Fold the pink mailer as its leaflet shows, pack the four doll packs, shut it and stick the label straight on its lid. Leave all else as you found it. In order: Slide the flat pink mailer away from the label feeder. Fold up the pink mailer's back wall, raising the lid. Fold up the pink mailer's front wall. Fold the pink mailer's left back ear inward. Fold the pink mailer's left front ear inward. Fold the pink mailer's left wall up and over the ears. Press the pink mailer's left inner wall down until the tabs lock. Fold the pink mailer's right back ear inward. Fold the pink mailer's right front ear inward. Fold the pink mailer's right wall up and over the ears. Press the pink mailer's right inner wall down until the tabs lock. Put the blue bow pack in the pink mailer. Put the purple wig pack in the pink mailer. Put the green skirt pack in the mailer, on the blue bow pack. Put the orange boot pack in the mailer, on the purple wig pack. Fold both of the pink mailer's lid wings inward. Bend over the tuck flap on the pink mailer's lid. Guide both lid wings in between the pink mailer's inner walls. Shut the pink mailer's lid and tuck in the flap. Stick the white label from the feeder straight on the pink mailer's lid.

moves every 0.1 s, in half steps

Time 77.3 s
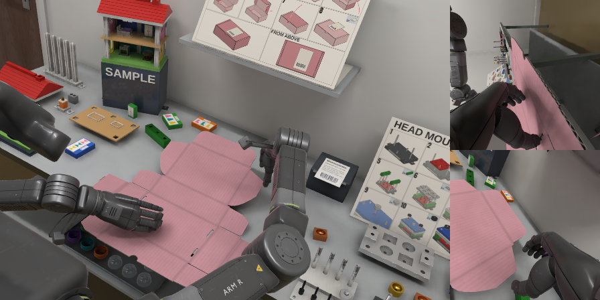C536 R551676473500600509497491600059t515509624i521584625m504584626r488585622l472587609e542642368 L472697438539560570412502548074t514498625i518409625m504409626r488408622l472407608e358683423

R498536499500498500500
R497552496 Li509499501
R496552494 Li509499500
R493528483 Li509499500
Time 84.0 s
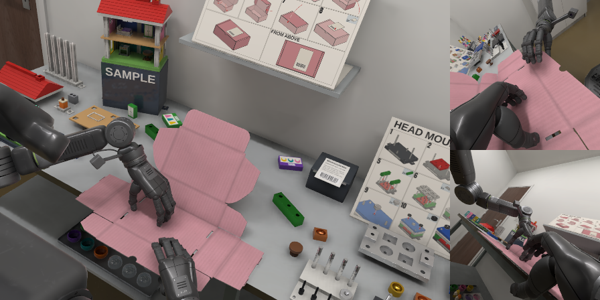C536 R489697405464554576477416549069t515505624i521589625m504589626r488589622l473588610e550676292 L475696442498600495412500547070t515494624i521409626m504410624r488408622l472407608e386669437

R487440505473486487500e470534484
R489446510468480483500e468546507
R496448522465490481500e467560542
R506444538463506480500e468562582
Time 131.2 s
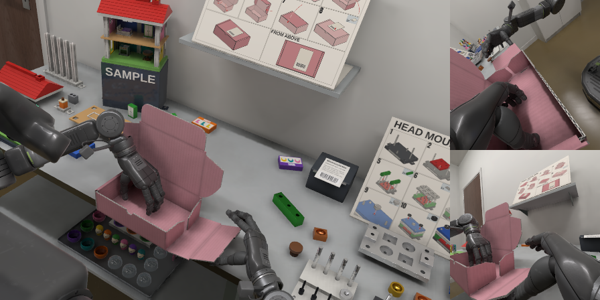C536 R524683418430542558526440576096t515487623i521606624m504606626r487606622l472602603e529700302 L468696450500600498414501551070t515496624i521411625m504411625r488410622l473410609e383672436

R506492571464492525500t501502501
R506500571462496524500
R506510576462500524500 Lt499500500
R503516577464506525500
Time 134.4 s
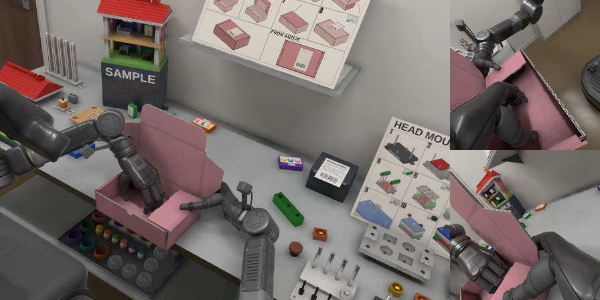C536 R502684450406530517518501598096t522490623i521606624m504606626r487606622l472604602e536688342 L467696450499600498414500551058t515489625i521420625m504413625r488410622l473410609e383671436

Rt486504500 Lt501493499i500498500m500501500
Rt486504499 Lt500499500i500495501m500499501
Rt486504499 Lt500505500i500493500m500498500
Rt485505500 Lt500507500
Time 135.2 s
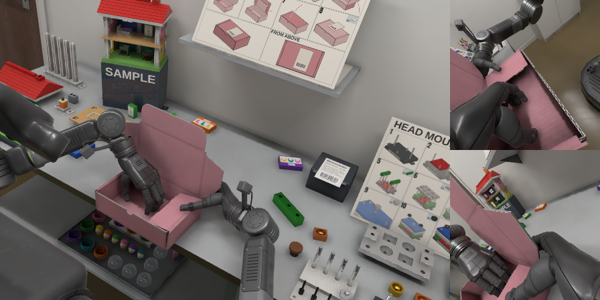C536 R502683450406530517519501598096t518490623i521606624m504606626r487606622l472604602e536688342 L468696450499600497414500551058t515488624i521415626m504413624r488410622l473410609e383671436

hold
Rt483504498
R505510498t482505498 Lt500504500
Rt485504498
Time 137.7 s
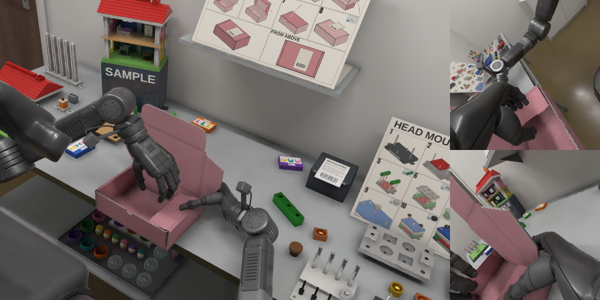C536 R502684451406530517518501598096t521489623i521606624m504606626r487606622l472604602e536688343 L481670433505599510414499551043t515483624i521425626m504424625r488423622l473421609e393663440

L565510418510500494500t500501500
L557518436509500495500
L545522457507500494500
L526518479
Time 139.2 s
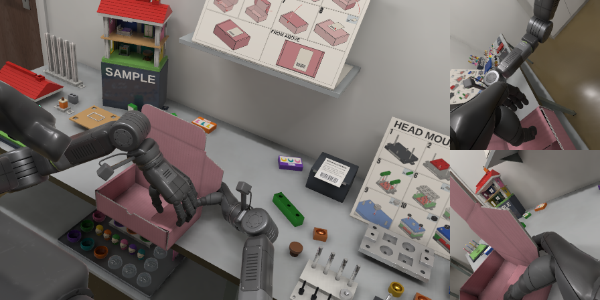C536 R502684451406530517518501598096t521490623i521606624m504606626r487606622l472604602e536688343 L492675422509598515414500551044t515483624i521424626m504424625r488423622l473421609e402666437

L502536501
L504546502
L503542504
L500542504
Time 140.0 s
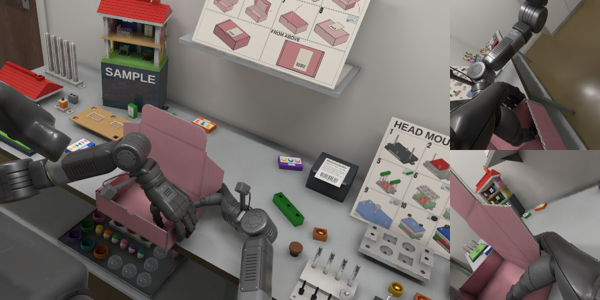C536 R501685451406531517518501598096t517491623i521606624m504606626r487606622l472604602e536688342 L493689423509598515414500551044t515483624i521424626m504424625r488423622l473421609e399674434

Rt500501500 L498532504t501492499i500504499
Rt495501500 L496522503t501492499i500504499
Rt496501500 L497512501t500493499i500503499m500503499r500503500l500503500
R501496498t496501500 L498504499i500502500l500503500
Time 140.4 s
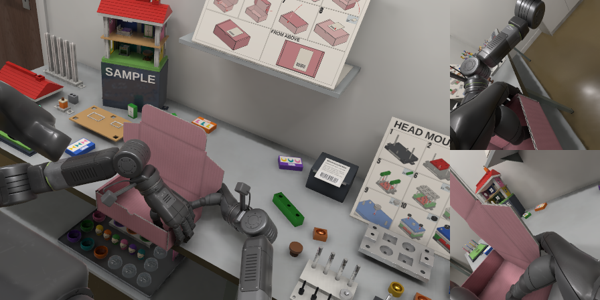C536 R501685451406531517518501598096t518491623i521606624m504606626r487606622l472604602e535688342 L492695424508598515414500551034t515477623i521429625m504426625r488430622l473428609e397676433

R501492498t495501500 L501502498i500502500r500502500
Rt496501500 Lt501495500i500503500m500502500r500502499
Rt496500500 Lt501494499i500504499m500502500l500502500
Rt498500499 Lt501493499i500504500m500503500r500502499
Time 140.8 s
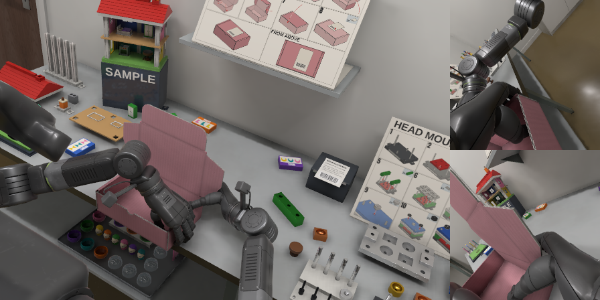C536 R501684451407531518519500598096t515492623i521606624m504606626r487606622l472604602e536688342 L492695424509598515414500551029t515474623i521431625m504429624r488431621l473430609e397676433

Rt501500499 L501498498t501492499i500505500m500503500l500502500
Rt498500499 L502498496t500492498i500506499m500503500l500502500
L502496496t501490498i500507499m500504500l500503500
Rt499500500 L502496496t501489497i500508498m500504499r500502500l500503500
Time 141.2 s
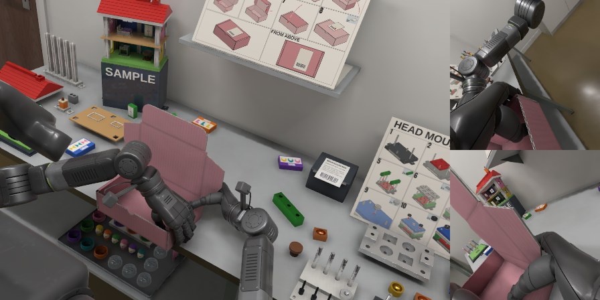C536 R502684451407531518519500598096t515492623i521606624m504606626r487606622l472604602e536688342 L493696424509599515414500551024t515472623i521433625m504432625r488432621l473432609e398676433

Rt498500500 L502496496t501487497i500508498l500501500
Rt502500500 L502496496t501485496i499509498m500504499l500501500
Rt497500500 L502496496t501484496i499510498
Rt498500500 Lt501483495i499511497m501505499r500502500
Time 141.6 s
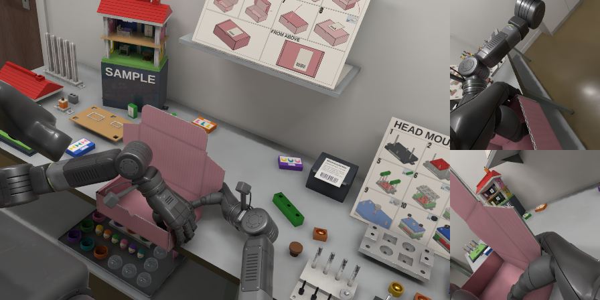C536 R502684451407531518519500598096t516492623i521606624m504606626r487606622l472604602e536688342 L494695423508599515414500551023t515471623i521433625m504433625r487433621l473433609e399676433

L501496498t501482495i500512497m501506499l500501500
Rt499500500 L501496498t501480493i500513496m501507498l500502500
Rt502500500 Lt501479493i500514496r500503499
Rt498500500 L501496498t501477493
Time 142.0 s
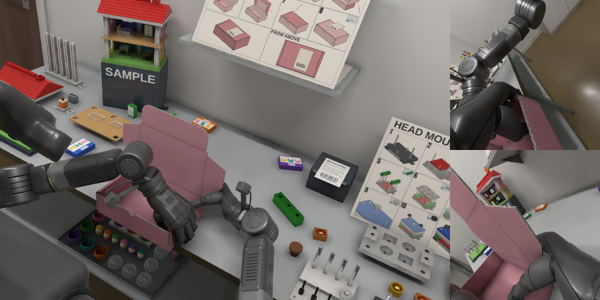C536 R502684451407531517518500598096t515491623i521606624m504606626r487606622l472604602e536688342 L494695423508599515414500551022t515471624i521434625m504434625r487434622l473434609e399676433

Rt498500500 Lt501476492i499515496m500507498l501502499
Rt498500500 L499496497
Rt500499500 L499496497t502474490i499516495m500508497
Rt497500500
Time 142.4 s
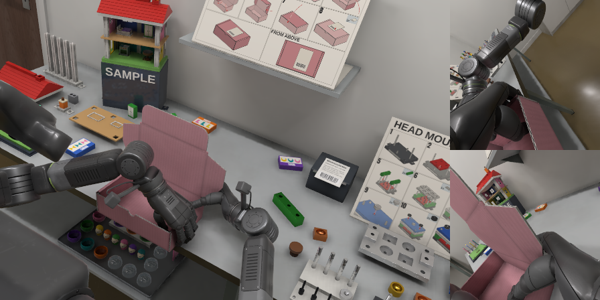C536 R502684451406531517518500598096t515491623i521606624m504606626r487606622l472604602e536688342 L494695423508599515414500551021t515471624i521435625m504434625r487434621l473435609e399675433

Rt498500500 L499496497t502472489i500516494r501503499l500500501
Rt499500500 Lt502471489i500518494m500509497
Rt496500499 Lt502472489i499519494m500510497l500501500
Rt497500499 Lt502473489i499519494r500503500l500502499
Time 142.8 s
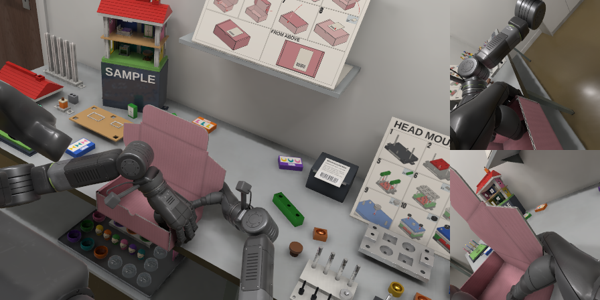C536 R502684451406531517518500598096t517491623i521606624m504606626r487606622l472604602e536688342 L494695423509599515414500551013t516465623i522437625m504437625r488436621l473435610e399676432

Rt498500500 Lt502473488i499519493m500510496r500503500l500503499
Rt496500500 Lt503473487i499519493m500510496l499501500
Rt496500500 Lt503476488i498518493m501509497r500502499
Rt496500499 Lt503475488m501509497r500502500l500501500
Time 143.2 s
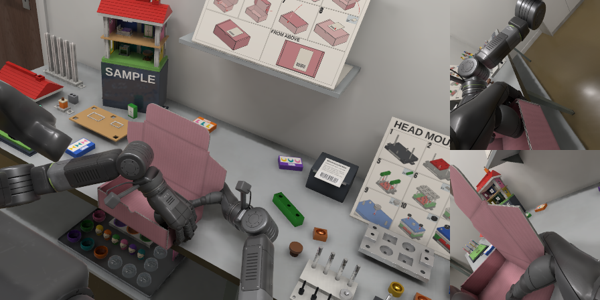C536 R502684451406531518519500598096t518492623i521606624m504606626r487606622l472604602e536688342 L494695423509599515414500551004t515460622i522442624m504441624r488439621l473437609e399676432

Rt497499499 Lm501509497
Rt496499499 Lt504473487i500518492m500510496
Rt499498499 Lt504474487i500517493r500502499
R499504497t496499499 Lt503480492i500514495m500508497
R499510497t495499499 L498500499t502485494i500512496m500507497r500501500
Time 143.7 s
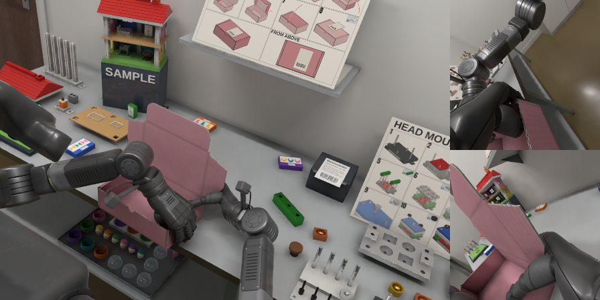C536 R502684451407531518519500598096t518492623i521606624m504606626r487606622l472604602e536688342 L494695423509599515414500551004t514460622i519442624m504441625r488440620l473438609e399676432

R498516499t498499500 Lt502487496i501510497m501506498
R498524499t494499500 L498502499t502488496m501505498r500500501
R499526497 Lt502489496i500508497
R499524497t490500499 Lt501490496m500504498r500501500
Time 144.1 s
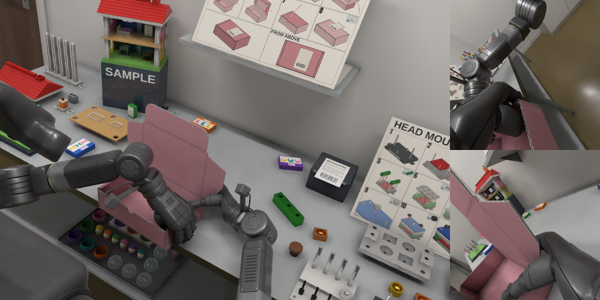C536 R502686451406531518519501598096t526490623i521606624m504606626r487606622l472604602e535688342 L494696423509598515414500551005t515462623i521443625m504442625r488440621l473438609e399676432

R499522497t489500499 Li500507498m500503499
Rt486500499 Lt501491497i500506498
hold
Lt501491497l500499500
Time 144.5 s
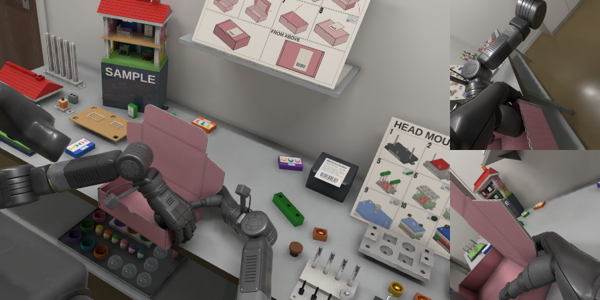C536 R502687451406531517519502598096t530490623i521606624m504606626r487606622l472604602e535688343 L494696423509598515414500551005t515462623i521443625m504441625r488440621l473438609e399676432

R497514496
R497498496
R500460500 Lt501492497
R511434496
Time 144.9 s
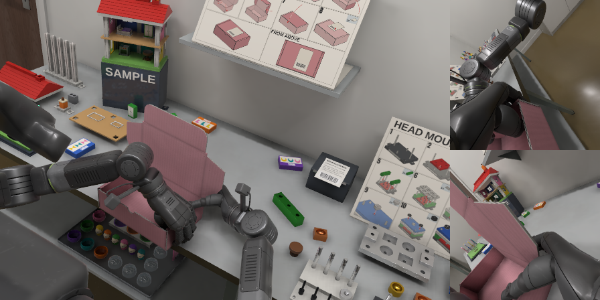C536 R502686451407531517519502598096t526490623i521606624m504606626r487606622l472604602e536688343 L494696423509598515414500551005t515463623i521443625m504442625r488440621l473437609e399676432

R535436481t491500499e528474491
R562462463t497500500e533480472 Lt501490497
R587478446t500498501e535484459 L498498499
R603482438t502497501e533484454 L503498504
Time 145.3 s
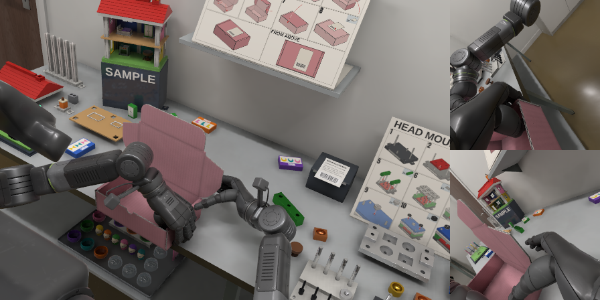C536 R512676446407531518519500598096t513490623i521606624m504606626r487606622l472604602e542684338 L494696423509598515414500551005t515463623i521443625m504442625r488441621l473437609e399676432

R609482434t500498500e533480454 L513498519
R604476430502500496500t501503501i500496501m500496500r500495500l500497502 L524498534
R592458422499498488500t500509501i500490501m500490500r500490500l500493504 L534498549
R582434415499498473500t501514501i500488501m500489500r500488500l500491505 L541498559500498500500
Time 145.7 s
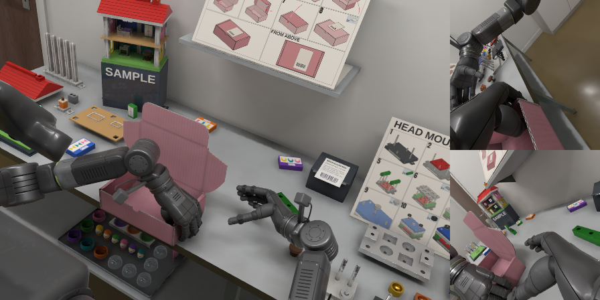C536 R533672432407533518519499598094t515492624i521601625m504602625r488602622l472602604e549679329 L499696429508599515414500551005t516463624i521442625m504443624r488441621l473437609e403674433

R574418409498496453500t500513500i500488500m500489500r500488500l500491504 L543498563
R567418410498494435500t500502500i499500500m501500500r500495500l500495502 L541498559
R556424420498494421500t500506501i500496500m500497500r500495500l500495502 L534498549
R539438437497494417500t500502500i500497500m500497500 L522498537501498498500t499494498i499504499m500501500
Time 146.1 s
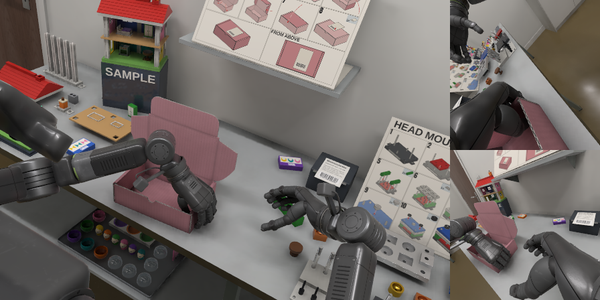C536 R548658415427566515515494599077t515502625i521593626m504595626r488591622l472593608e559664318 L507696440508599515413500550005t516463624i521442625m504443624r488441621l473437609e411669433

R522452453497494412500i500496500l500498501 L509498518t500499500i500501500m499500500
R511466468497494412500t500498500i500501500m500500499 L502496505t500501500i500499500m500499500r500499500l500499500
R501478479497494412500t500504500i500497500m500498500 L498490499t500502500i500499500m500498500r500498500l500498500
R495486487497494412500t500501500i500500499m500499500 L498478499t500502500i500498500m501497500r500497500l500497500
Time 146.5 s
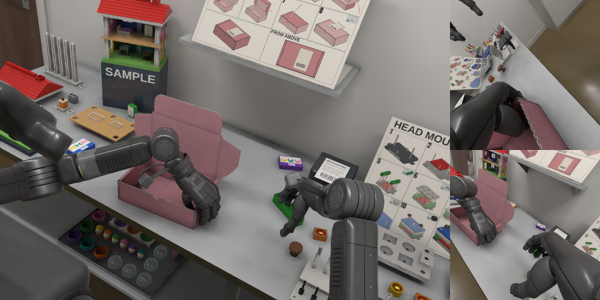C536 R553653408476596512506489599071t515504625i521590626m504591625r488589622l472591609e563653314 L508695443508599515413500549008t517464624i521440625m504442625r488440621l473437609e413668433

R491492491497494412500t500502500i500499500 L498456499t500503500i500498500m500497500r500497500l500497500
R489494495498494424500t500499500m500498500 L498436499t499508500i500493500m500492500r500492500l500493500
R493494497499496455500 L498418499t499510500i500491500m500490500r500492500l500492500
Ri500499500 L487414500t499504501i500497500m500496501r500498500l500498500
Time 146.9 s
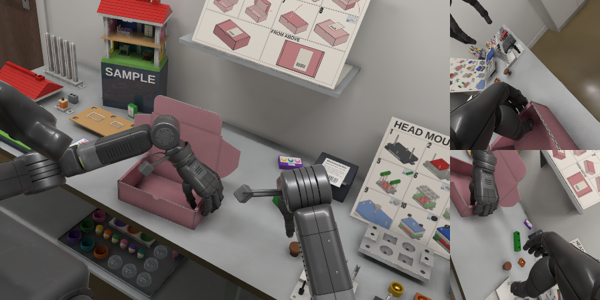C536 R554652407523597511497489599068t515506625i521589626m504589625r488589622l472591609e564649315 L508685443509598515413500549022t516471624i521434625m504434625r488433621l473430609e414663434

L461424503t499506501i500494500m500494501r500495500l500495500
R498498499500500500500 L423442508496500503500t500510500i500491500m500491500r500491500l500492500e448480526
R496498500 L386454512494502504500t500515500i500485500m500485500r500487501l500485500
L360460515494502504500t500518500i500483500m500483500r500485501l500484500
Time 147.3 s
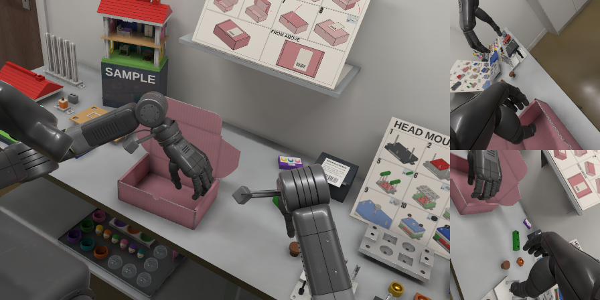C536 R554652407524597511497490599067t515506625i521588625m504588625r488589622l472591609e564649315 L499673443508599514413500549037t515479625i521427625m504427625r488426621l473423609e405659439

L349468515493502506500r500487500
L346472516491502505500i500493500
L346472516490502506500l500499500
L346474517490502506500
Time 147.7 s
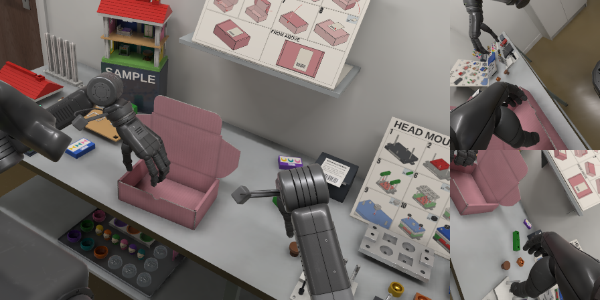C536 R554652407524597511497490599067t515506625i521588625m504588625r488589622l472591609e564649315 L467666447505599509414500550067t515494625i521412626m504412625r488411621l473410609e383660441

L346472517493502506500
L347472518493502506500
L347472518491502505500e386474479
L350472517491504505500e382458473
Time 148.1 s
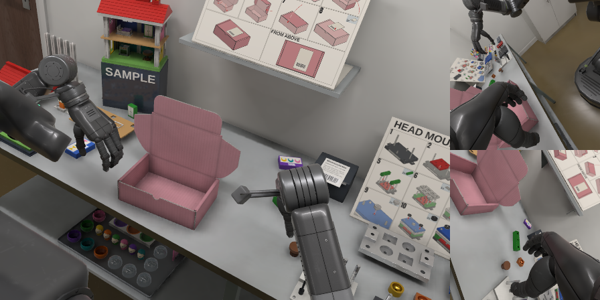C536 R554652407524597511497490599067t515506625i521588625m504588625r488589622l472591609e564649315 L438661450503600504414500551067t515494625i521412626m504412625r488411621l473409609e361658438

L364474515493502506500e395458470
L393478511494502504500
L440488505
hold
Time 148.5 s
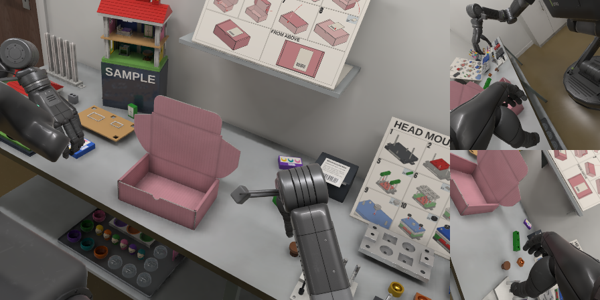C536 R554652407524596511497490599067t515506625i521588625m504588625r488589622l472591609e564649315 L418657452501600501415500553067t515495625i521412626m504412625r488411621l473409609e345652433

L498500499
hold
hold
hold
hold
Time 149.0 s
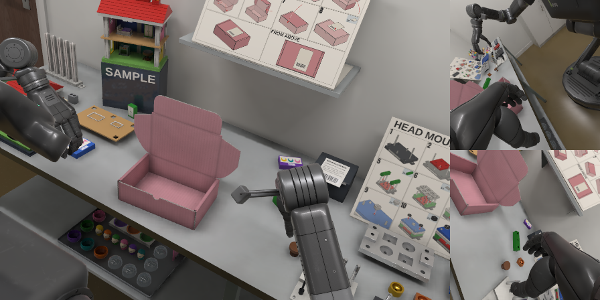C536 R554652407524596511497490599067t515506625i521588625m504588625r488589622l472591609e564649315 L417658452500600500415500553067t515495625i521412626m504412625r488411621l473409609e345652433

R497498496
hold
L500498496
hold
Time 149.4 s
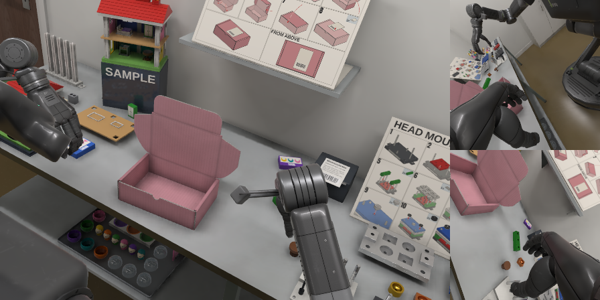C536 R554652407524596511497490599067t515506625i521588625m504588625r488589622l472591609e564649315 L417658452500600500415500553067t515495625i521412626m504412625r488411621l473409609e345652433

L499498497
R501498498
R501508498e501508503 L500508500e507514503
R502526501e503532508 L502524501499500502500e514538509
R501548503497500501500e504556515 L502546501e516564512
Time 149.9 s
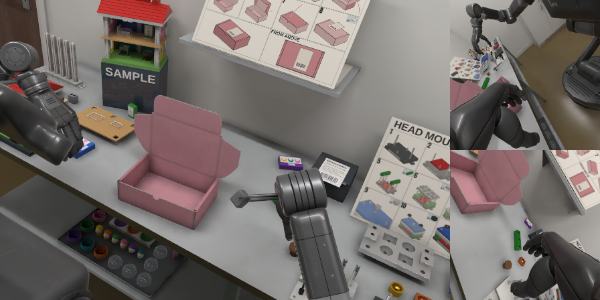C536 R554654407524596511497490599067t515506625i521588625m504588625r488589622l472591609e564651315 L417660452500600500415500553067t515495625i521412626m504412625r488411621l473409609e346655434

R501560503e506568516 L501558503e512574512
R500558500e507568512 L500558500e507574512
R499550497e510564511 L499550497500500500500e507568514
R498542495e511562514 L497544496e507566517
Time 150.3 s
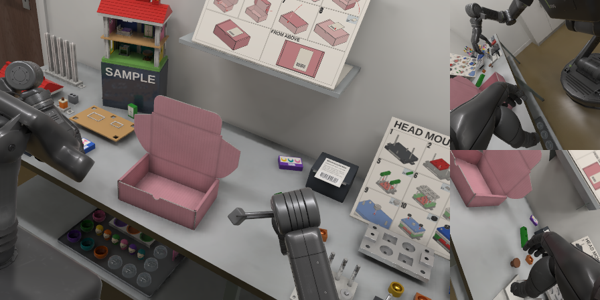C536 R554666407523597510497491600067t515506625i521588625m504588625r488589622l472591609e565665318 L417671453499600499415500553067t515495625i521412626m504412625r488411621l473409609e348669436

R497536496e511560519 L497538496e509562518
R497524496e512554521 L497528496e510556520
R498506495503500499500e508536520 L498508495503500499500e509536518
L498496495
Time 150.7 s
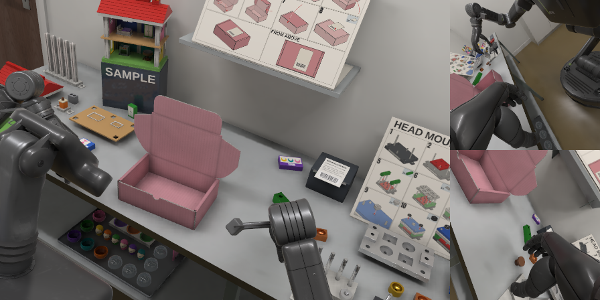C536 R554672407524597510497490599067t515506625i521588625m504588625r488589622l472591609e567675321 L417678452500600500415500553067t515495625i521412626m504412625r488411621l473409609e349679439

R497492496
R497498496
hold
hold
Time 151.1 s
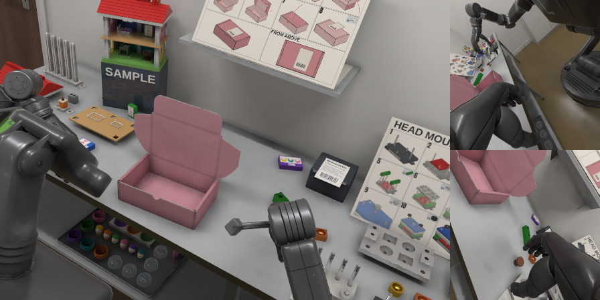C536 R554671406524596511497489599067t515506625i521588625m504588625r488589622l472591609e567675321 L417677452500600501415500553067t515495625i521412626m504412625r488411621l473409609e349679440

Le496494500
Le476474495
Le462454491
Le459446487
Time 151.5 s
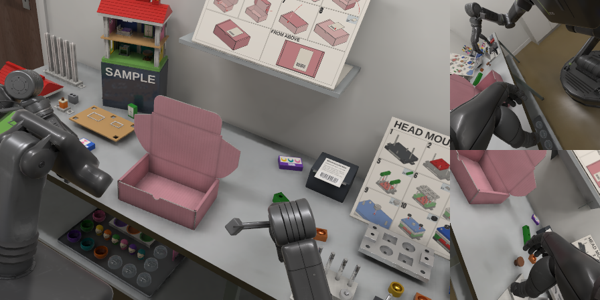C536 R554671406524597511497490599067t515506625i521588625m504588625r488589622l472591609e568675322 L417677452500600500415499553067t515494625i521412626m504412625r488411621l473409609e345675439

Le464446487
Le468450487
Le473454487
Le480456491
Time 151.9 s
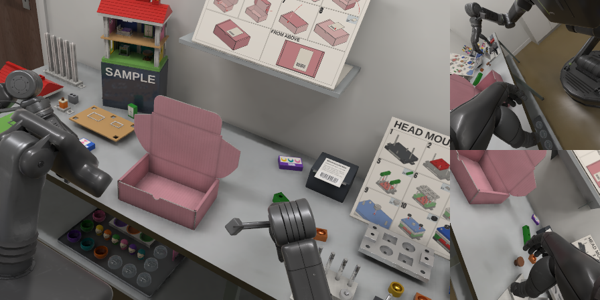C536 R554671407524597511497490599067t515506625i521588625m504588625r488589622l472591609e568675321 L417677452500600500415499553067t515494625i521412626m504412625r488411621l473409609e339665436

Le481460489
Le485464490
Le488466492
Le492470494
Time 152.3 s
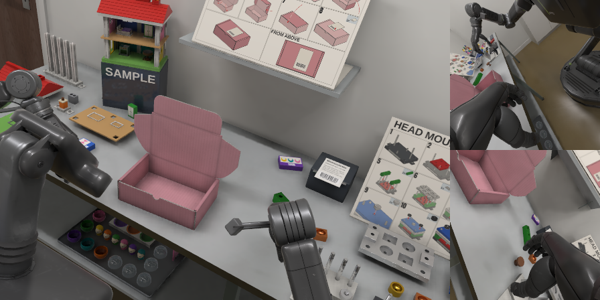C536 R554671406524597511497490599067t515506625i521588625m504588625r488589622l472591609e568675321 L417677452500600500415500553067t515494625i521412626m504412625r488411621l473409609e336657434

Le489466490
Le491466491
Le493470492
Le497474496
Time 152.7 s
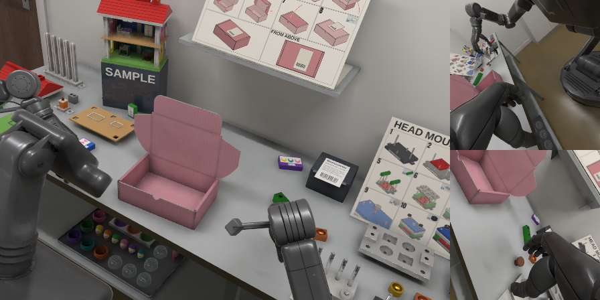C536 R554671406524597511497490599067t515506625i521588625m504588625r488589622l472591609e568675322 L417677452500600500415500553067t515494625i521412626m504412625r488411621l473409609e334651433

Le494470493
hold
hold
hold
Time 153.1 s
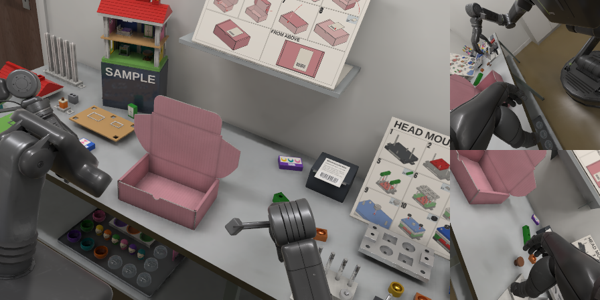C536 R554671406524597511497490599067t515506625i521588625m504588625r488589622l472591609e567675321 L417677452500600500415500553067t515494625i521412626m504412625r488411621l473409609e333647431

hold
hold
Re502494496
Re506476483
Re508456469
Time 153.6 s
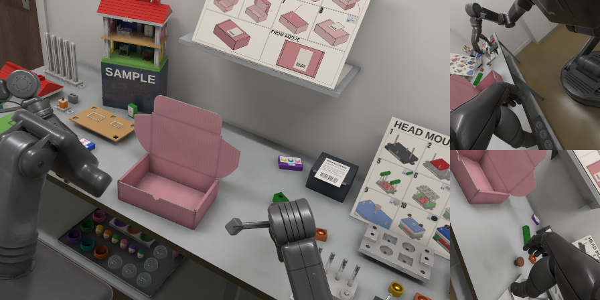C536 R554671407524597511497490599067t515506625i521588625m504588625r488589622l472591609e568673320 L417677452500600500415500553067t515494625i521412626m504412625r488411621l473409609e333648432

Re508448464
Re506448465
Re503452470
Re501454474
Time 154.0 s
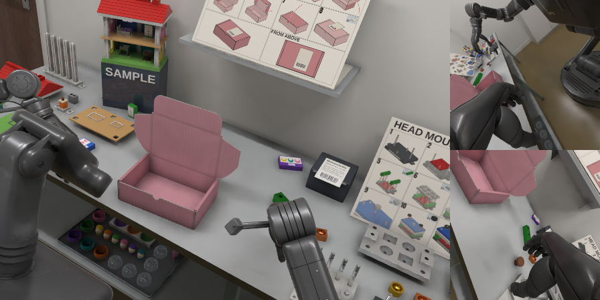C536 R554671407524596511497490599067t515506625i521588625m504588625r488589622l472591609e569663314 L417677452500600500415500553067t515494625i521412626m504412625r488411621l473409609e333648432

Re500458476
Re500462478
Re498466486
Re498468486
